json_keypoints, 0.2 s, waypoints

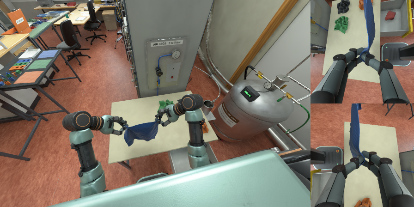R 413 -97 1150, 20 54 -82, 97 -1 23, 0, tips 0 -5 146, 12 6 148, -12 4 146. L 414 97 1151, 19 -54 -82, -97 0 -23, 0, tips 0 4 145, 12 -3 147, -12 -2 147. Base. Head -12 52. Camera 126 -15 1689, 60 -13 -79, -21 -98 0
{"right": {"points": [388.4, -162.1, 1247.8, 402.8, -97.1, 1147.4, 422.2, -97.2, 1152.1], "thumb": [0.0, -4.6, 146.0], "index": [11.5, 6.2, 147.9], "middle": [-11.5, 3.6, 146.4]}, "left": {"points": [390.3, 161.4, 1249.1, 404.0, 96.7, 1148.4, 423.5, 96.6, 1153.1], "thumb": [0.0, 4.3, 144.9], "index": [11.5, -2.6, 146.5], "middle": [-11.5, -2.1, 147.4]}, "base": [0.0, 0.0, 0.000], "head": [-0.209, 0.909]}

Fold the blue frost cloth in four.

{"right": {"points": [383.5, -163.8, 1247.9, 395.5, -98.3, 1147.5, 415.0, -98.5, 1151.8], "thumb": [0.0, 21.4, 129.8], "index": [11.5, -16.9, 135.9], "middle": [-11.5, -14.7, 136.4]}, "left": {"points": [384.7, 161.1, 1248.3, 397.3, 96.4, 1147.5, 416.8, 96.4, 1152.0], "thumb": [0.0, -18.8, 131.2], "index": [11.5, 15.0, 136.7], "middle": [-11.5, 18.7, 135.9]}, "base": [0.1, 0.2, 0.001], "head": [-0.206, 0.909]}
